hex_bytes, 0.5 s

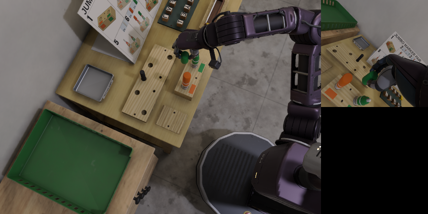R 54 725 346, -1 100 -1, -94 -1 33, 18, tips 13 23 104, 20 54 106, 5 54 105, -8 35 48, -18 34 44. Base. Camera 920, -3 97 24, 100 3 0

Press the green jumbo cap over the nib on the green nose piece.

6366BA7E18047FE80DF4C800800800800800800800800800800800800800800800800800800
